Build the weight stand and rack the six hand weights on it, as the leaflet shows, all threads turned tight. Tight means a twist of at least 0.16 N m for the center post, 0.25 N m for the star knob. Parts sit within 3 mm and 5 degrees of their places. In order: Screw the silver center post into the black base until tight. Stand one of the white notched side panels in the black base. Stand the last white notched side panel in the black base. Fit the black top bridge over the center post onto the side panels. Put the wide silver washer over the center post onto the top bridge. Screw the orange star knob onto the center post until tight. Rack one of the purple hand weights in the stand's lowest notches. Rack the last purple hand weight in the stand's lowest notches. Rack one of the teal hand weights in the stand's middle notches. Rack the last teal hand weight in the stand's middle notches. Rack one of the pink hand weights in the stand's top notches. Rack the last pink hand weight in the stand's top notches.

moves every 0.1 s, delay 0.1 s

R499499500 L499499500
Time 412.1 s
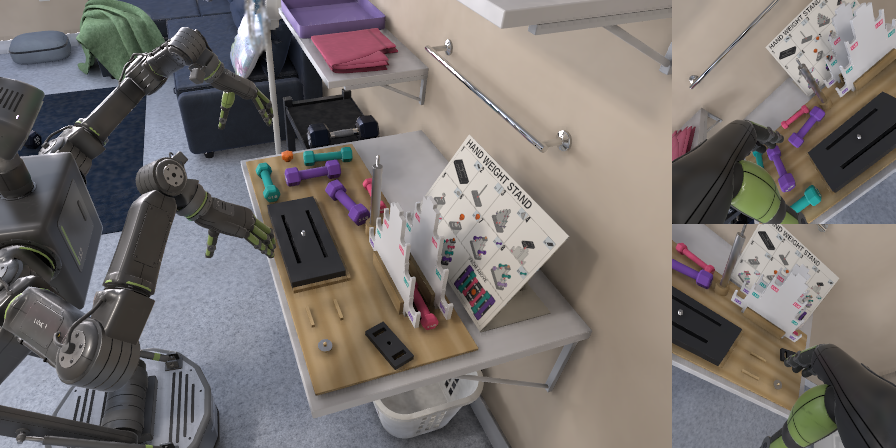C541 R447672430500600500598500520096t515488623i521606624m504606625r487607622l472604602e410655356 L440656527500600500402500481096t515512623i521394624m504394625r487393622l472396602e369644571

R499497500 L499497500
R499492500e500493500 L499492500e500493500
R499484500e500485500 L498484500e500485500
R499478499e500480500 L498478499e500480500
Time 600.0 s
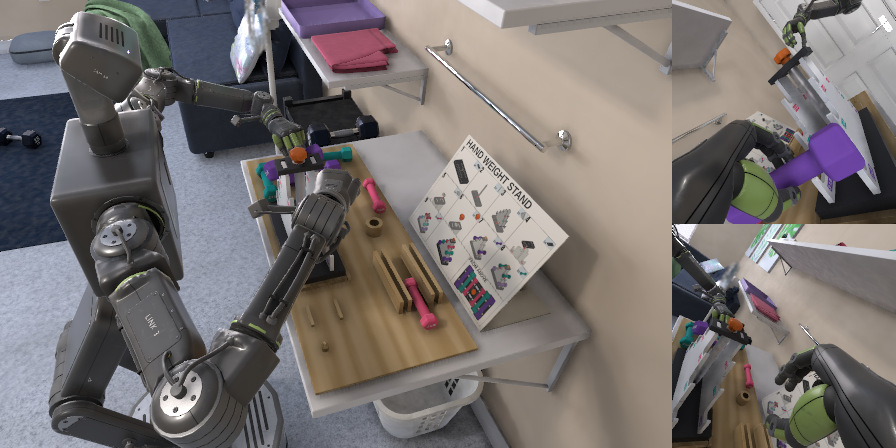C541 R494649435508588547515453587035t515522624i524572625m506572625r490540566l479539560e456637326 L466703550534577447458563565023t515473624i525436625m507434625r489457556l478458551e374658575

L496508476492515496500
L497505481494512497500e517526491
L497503486496509498500e512525490
L497499493497505499500t507457479m498517492e508514494
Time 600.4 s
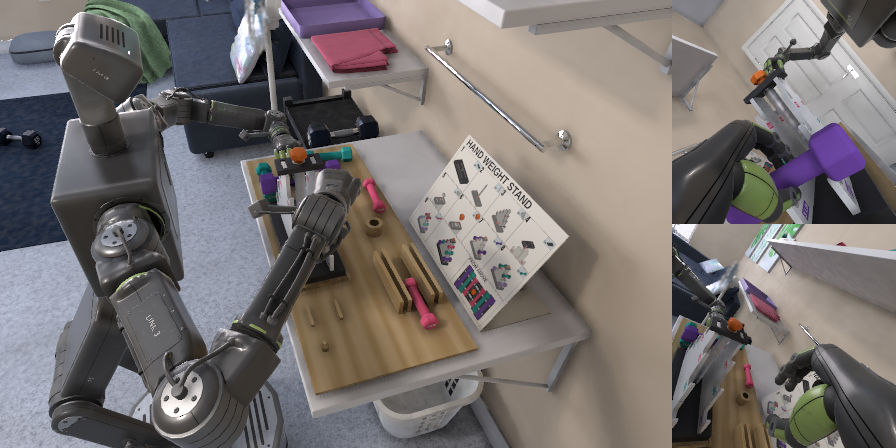C541 R494649435508588547515453587035t515522624i524572625m506572625r490540566l479539560e456638326 L464708539525568431478573565023t515474624i525436625m507435624r489457556l478458551e382671571

Le504503499
hold
L499495499
hold
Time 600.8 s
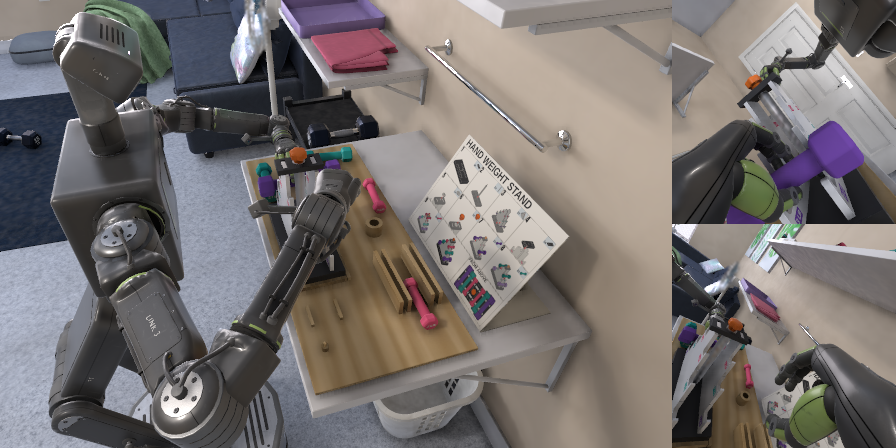C541 R494649435508588547515453587035t515522624i524572625m506572625r490540566l479539560e456638326 L463709537522566428481575563023t517474624i525436625m506436624r489457556l478458551e383675570

L499496499
L501499495502500501500
L503503489504501501500e502508496
L502504488504501500500
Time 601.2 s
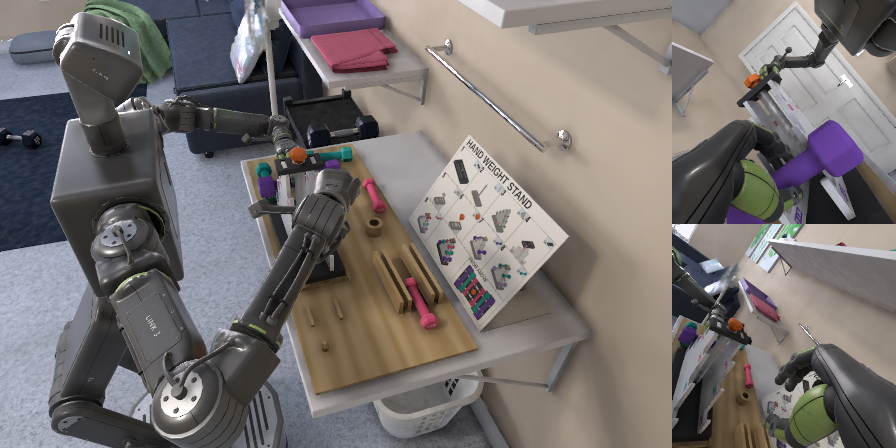C541 R494649435508588547515453587035t515522624i524572625m506572625r490540566l479539560e456638326 L464709536522567429481574564023t517474624i525436625m506436624r489457556l478458551e383675570

L501504492
L500504496501500500500e502509495
L500505498
L499504499
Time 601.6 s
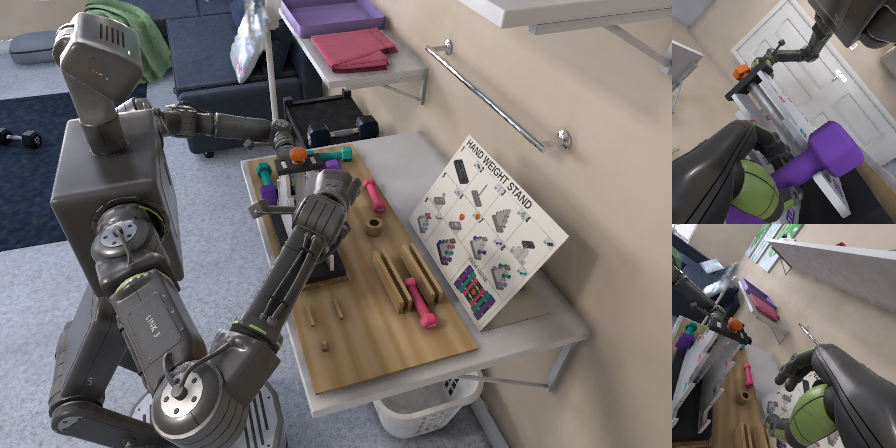C541 R494649435508588547515453587035t515522624i524572625m506572625r490540566l479539560e456638326 L465713533521570431481572567023t517474624i525436625m506436624r489457556l478458551e384679567

L499505499t503463485i497515494m499512494
L499503498t501485496i499506498m500505498
L499500499t500501500i500499500m500499500
Lt500503500i500497500m500497500
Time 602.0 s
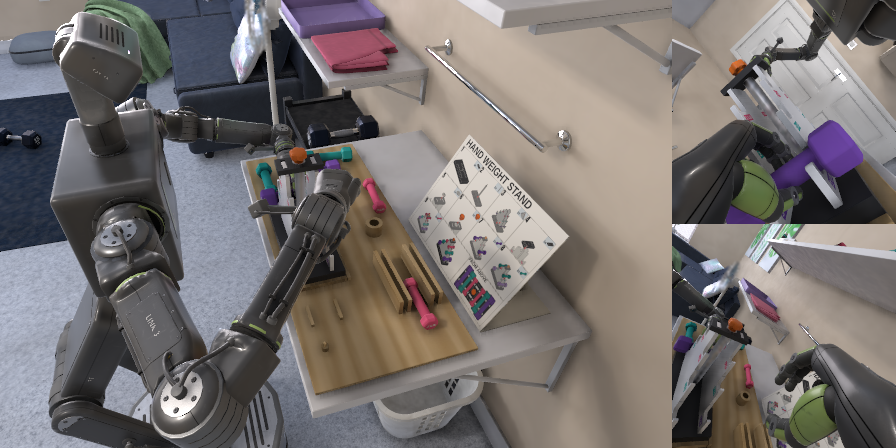C541 R494649435508588547515453587035t515522624i524572625m506572625r490540566l479539560e456637326 L465716532521569431481572567024t517474624i525436625m506436624r489457556l478458551e385681566

Lt500504499i500495500m500495500
Lt499504499i500494500m500493500r500502503l500500502
Lt499502500m500497501r500502506l501502505
Lt499499500i499498500m500499501r500501504l500501503
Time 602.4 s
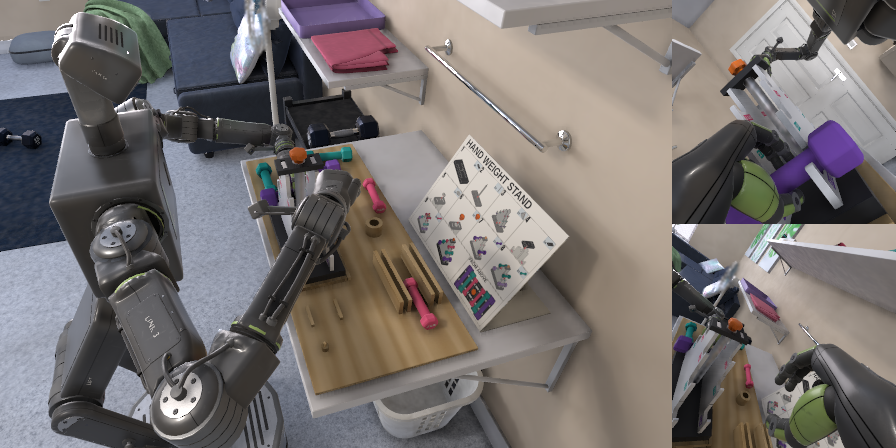C541 R494649435508588547515453587035t515522624i524572625m506572625r490540566l479539560e456637326 L465716532521570431481572567033t517479624i525431625m506431624r489458556l478458552e385681566

Li499500500r500500503l501502505
R499496500 L498495504t499498500r500500502
R499489500 L495486513
R499486499 L494477516t499499500r500500502l500500502
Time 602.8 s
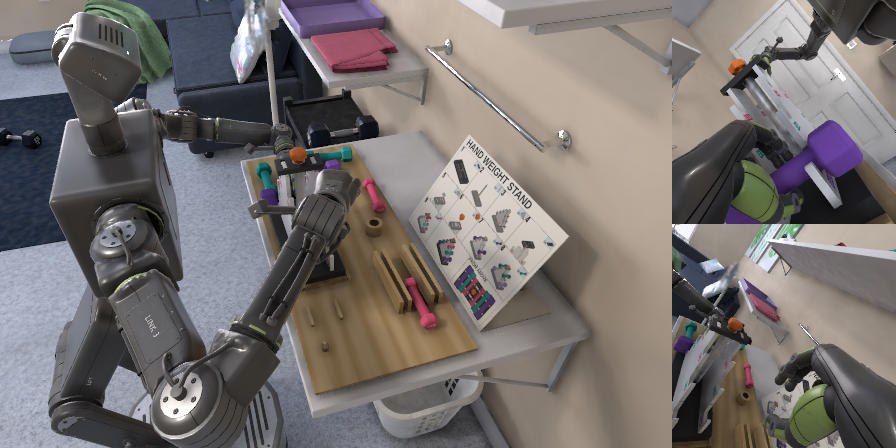C541 R494649435508588547515453587035t515522624i524572625m506572625r490540566l479539560e456637326 L465716532521570431481572567034t516479624i524429625m506430625r490459561l478460556e385681566

R498492499 L495470511501499500500r500500502
R498497500 L497464501502497501500l501500501e487487507
L500457489502496501500r500500502
L502452481503495501500
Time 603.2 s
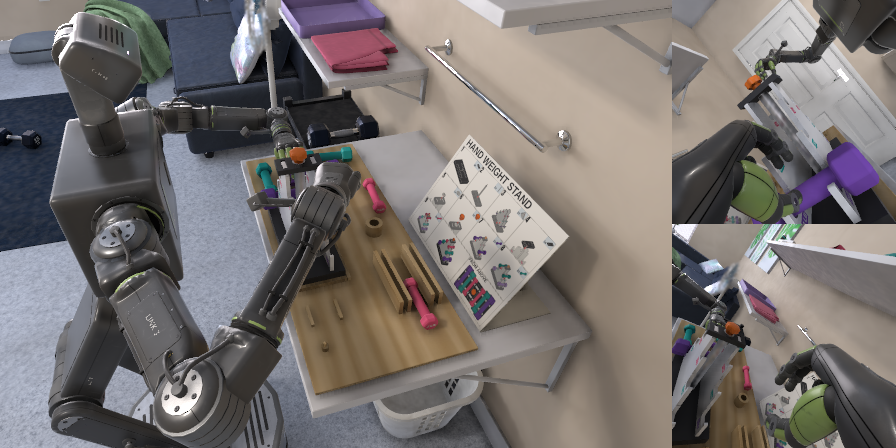C541 R494645435508588547515453587035t515522624i524572625m506572625r490540566l479539560e457637326 L463703538522571433479570568033t515478624i524429625m506430625r490459564l478461559e381675569

L503449478503495501500
L503449477503495501500
L503449477503494501500e495476507
L503450476503494501500e497478506
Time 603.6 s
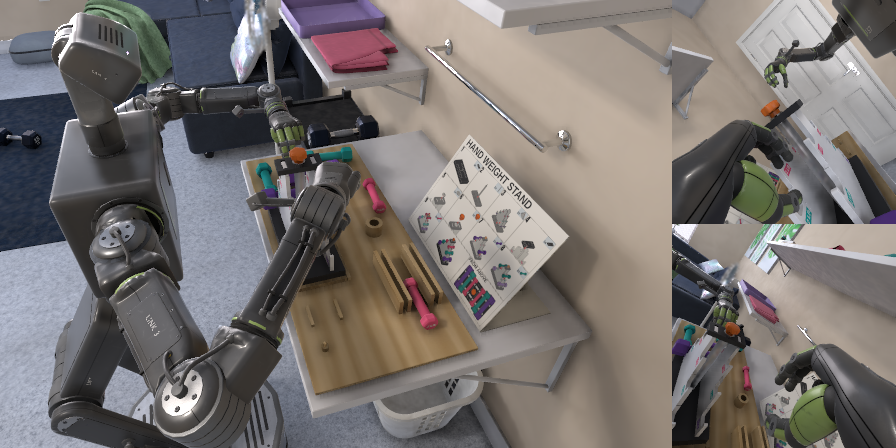C541 R493645435508588547515453587035t515522624i524572625m506572625r490540566l479539560e457637326 L465682529525575439473566570033t515478624i524429625m506430625r490459565l479461559e376666573

L503451473503494501500e502481505
L504453470503493502500
L505456466504491502500
R499499499 L507463461505490503500
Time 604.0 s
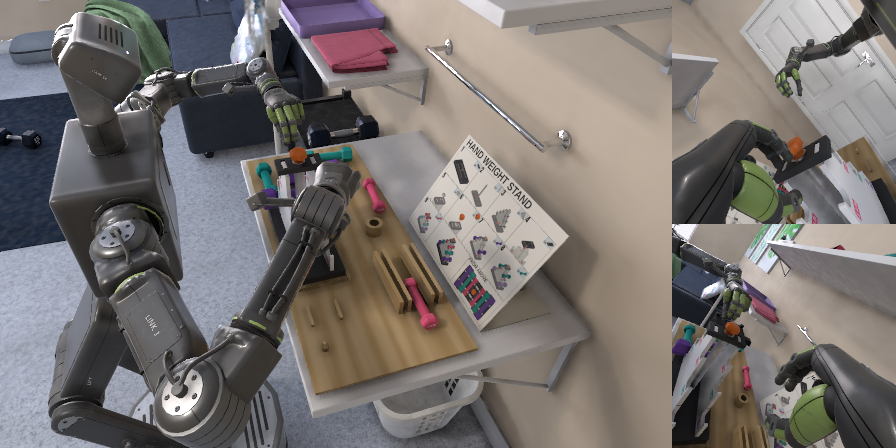C541 R494645435508588547515453587035t515522624i524572625m506572625r490540566l479539560e457637326 L467661517529579446464561570033t515478624i524429625m506430625r490459565l479461559e377657575

L508474454505489504500
L508484451505488504500
L508492453505488504500
L507497460504490504500
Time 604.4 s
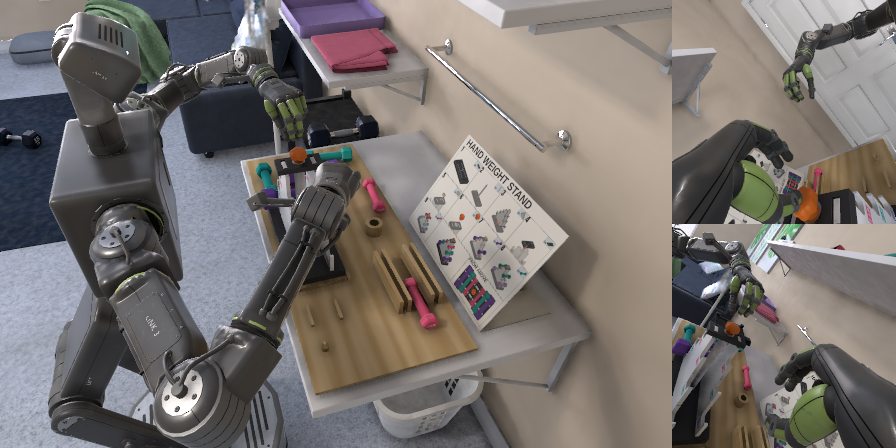C541 R494645435508588547515453587035t515522624i524572625m506572625r490540566l479539560e457637326 L471650499532585458449553568033t515478624i524429625m506430625r490459565l479461559e390654576

L505499468503492503500
L503500479502494502500
L500499491
hold
